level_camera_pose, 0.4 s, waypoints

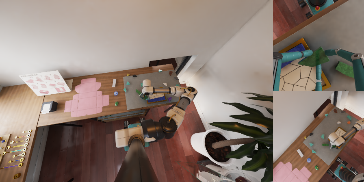R 98 1047 369, 1 99 -11, -64 9 76, 36, tips 0 -24 198, 21 12 199, -21 13 199. Base. Camera 1969, 0 92 40, 100 0 0
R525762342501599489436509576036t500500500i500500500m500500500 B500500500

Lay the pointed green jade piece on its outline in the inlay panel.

R538766345502599487439512579021t500517495i478488492m525484490
